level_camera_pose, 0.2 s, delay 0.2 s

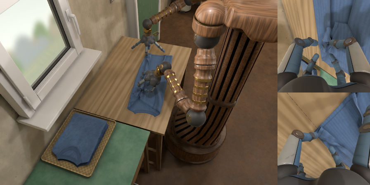R 13 1276 1539, 0 100 0, -21 0 -98, 60, tips 0 -40 179, 145 0 158, 0 40 179, -146 0 157. L -30 1250 1102, -54 82 18, 77 40 49, 59, tips 0 40 179, 40 0 179, 0 -39 179, -40 0 179. Base. Camera 2135, -4 77 63, 100 6 0
R503819635500600500479500402060t500500500i500500500m500500500r500500500 L493812526446582518577540549059t500500500i500500500m500500500r500500500 B500500500

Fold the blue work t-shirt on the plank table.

R504819635500600500478500402060i500500501 L488812526448584516578539550059
